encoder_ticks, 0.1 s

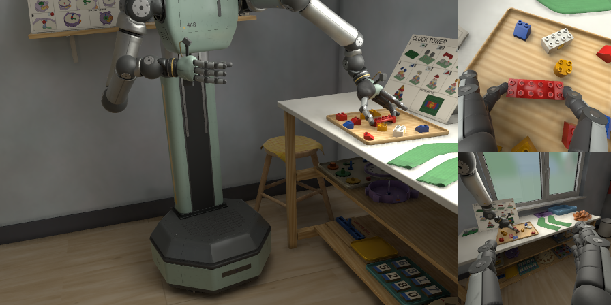R joints -4 21 12 130 -63 -2 137, 491 -96 1020, 54 84 -7, 84 -54 -2, 126, tips 0 -75 145, 23 74 147, 0 74 147, -23 74 147. L joints 94 -7 127 98 49 -41 -85, 604 454 791, 64 4 -76, 5 -100 -1, 88, tips 0 56 145, 23 -94 136, 0 -50 147, -23 -96 134. Torso joints 700. Base. Camera 1791 -694 1253, -86 39 -34, 44 90 -7
2008,2289,2189,3527,1328,2030,3603,126,0,-75,145,23,74,147,0,74,147,-23,74,147,3113,1966,3498,3158,2602,1580,1083,88,0,56,145,23,-94,136,0,-50,147,-23,-96,134,700,0,0,2048

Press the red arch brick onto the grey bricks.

2007,2289,2189,3528,1328,2031,3602,126,0,-75,145,23,74,147,0,74,147,-23,74,147,3128,1958,3484,3207,2638,1561,1055,73,0,15,139,23,-88,140,0,7,130,-23,-89,139,700,0,0,2048
